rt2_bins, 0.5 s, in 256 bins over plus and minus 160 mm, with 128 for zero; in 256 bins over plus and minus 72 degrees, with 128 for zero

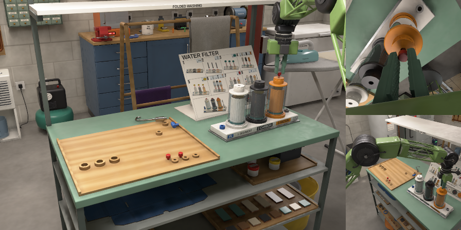R 979 -265 209, 0 0 -100, -34 -94 0, 15. Base. Camera -224 540 592, 89 -26 -38, -28 -96 0

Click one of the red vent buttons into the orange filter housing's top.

0 128 128 119 128 129 128 254 128 128 128
